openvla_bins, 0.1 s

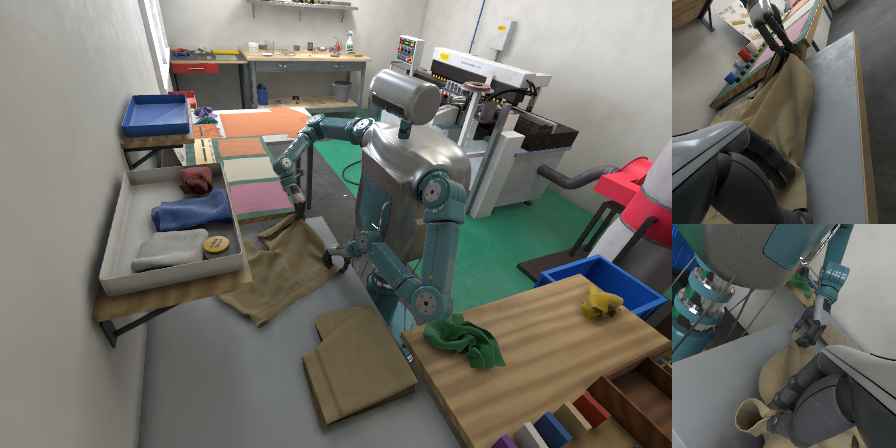R -157 -36 1369, -2 85 52, 54 45 -72, 0, tips 13 39 124, 22 48 125, 3 49 125. L -1 161 1202, -13 78 62, 88 38 -29, 36, tips 14 -16 125, 21 -68 125, 4 -67 126. Base. Camera 860, 7 -80 -59

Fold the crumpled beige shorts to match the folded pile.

128 128 128 128 128 128 0 128 128 128 128 128 128 128 128 128 127 128 128 129 127 130 55 128 128 128 128 129 128 128 129 128 128 128 128
